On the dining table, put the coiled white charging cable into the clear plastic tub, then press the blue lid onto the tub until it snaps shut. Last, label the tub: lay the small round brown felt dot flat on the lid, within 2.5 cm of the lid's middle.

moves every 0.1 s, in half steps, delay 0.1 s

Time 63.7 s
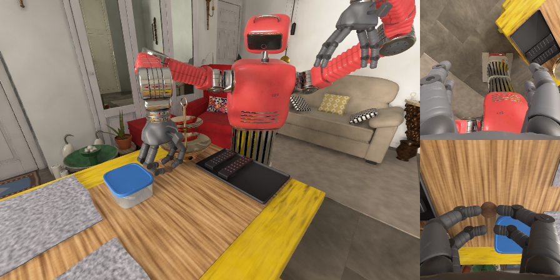C525 R465576364500600500431500427021t519480631i518517631m482513630r482487630e445512444 L602507404500600499400500497126t518574647i518426647m482426647r482574647e664486442

R398500521i500497499
R405500521e478506526
R422500517
R448498512t500501500
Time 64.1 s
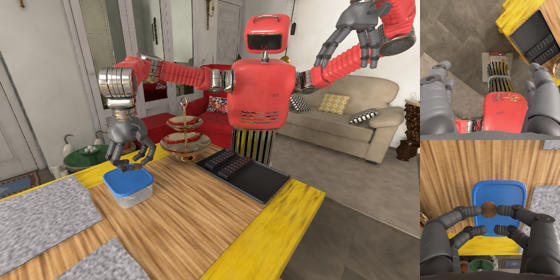C525 R443577369500600500431500427021t519480631i518517631m482514630r482486630e438515451 L602507404500600499400500497126t518574647i518426647m482426647r482574647e664486442

R476498507
R493496503
Ri500498499
hold
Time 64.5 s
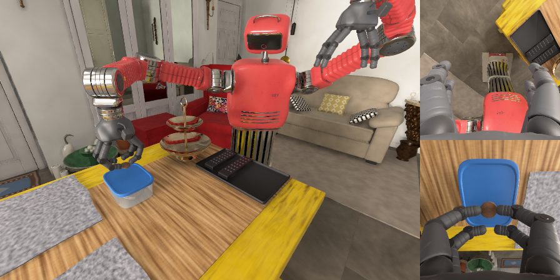C525 R436577370500600500431500427021t519480631i518517631m482514630r482486630e437516452 L602507404500600499400500497126t518574647i518426647m482426647r482574647e664486442

R500500502
R501516502
R501532502
R501534502
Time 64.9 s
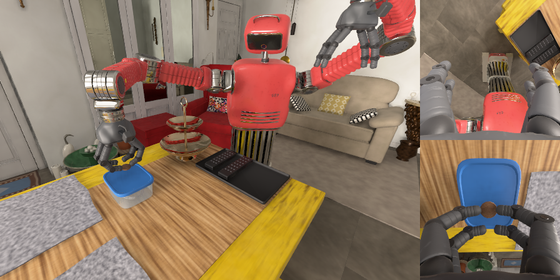C525 R436580370500600500431500427021t519480631i518517631m482514630r482486630e437516452 L602507404500600499400500497126t518574647i518426647m482426647r482574647e664486442

R501528504498500500500
R501520504
R500514502
R500508500t500501500i500499500
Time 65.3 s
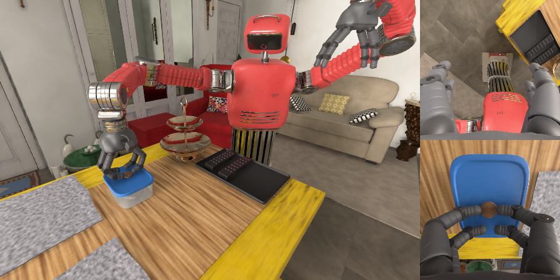C525 R436586371500600500431500427021t519480631i518517631m482514630r482486630e436519453 L601507404500600499400500497126t518574647i518426647m482426647r482574647e664486442

Rt500499500i500501500
Rm500501500r500499500
Rt500498500i500502500m500502500r500498500
Rt500498500
Rt500496500i500504500m500504500r500496500
